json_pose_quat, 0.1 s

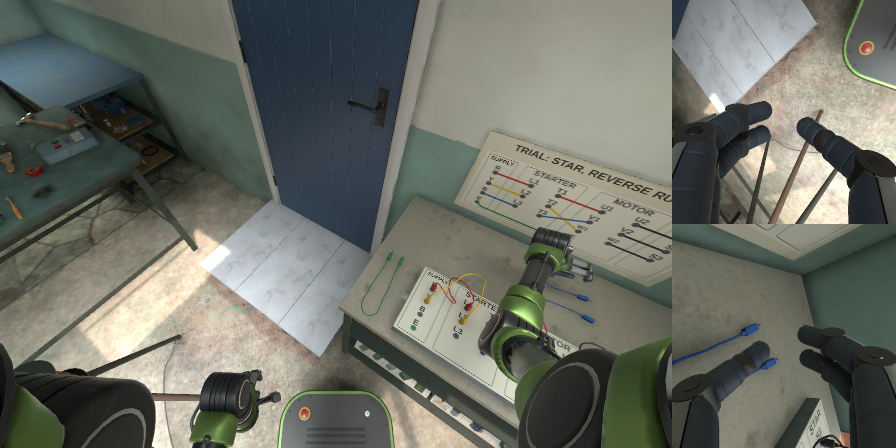R 482 -753 900, -22 -88 -42, -42 -30 85, 24, tips 0 -21 145, 12 20 147, -12 20 147. L 193 220 807, 43 7 -90, -89 -16 -44, 21, tips 0 20 145, 12 -19 147, -12 -19 147. Base. Head 0 53. Camera 106 -2 1661, 60 0 -80, 0 -100 0
{"right": {"position": [0.482, -0.753, 0.900], "rotation": [0.537, 0.807, -0.245, 0.026], "gripper": 0.024, "thumb": [0.000, -0.021, 0.145], "index": [0.012, 0.020, 0.147], "middle": [-0.012, 0.020, 0.147]}, "left": {"position": [0.193, 0.220, 0.807], "rotation": [0.169, -0.746, 0.627, -0.147], "gripper": 0.021, "thumb": [0.000, 0.020, 0.145], "index": [0.012, -0.019, 0.147], "middle": [-0.012, -0.019, 0.147]}, "base": [0.000, 0.000, 0.000], "head": [0.000, 0.921]}

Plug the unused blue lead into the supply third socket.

{"right": {"position": [0.474, -0.783, 0.903], "rotation": [0.474, 0.762, -0.437, 0.065]}, "left": {"middle": [-0.012, -0.020, 0.147]}}
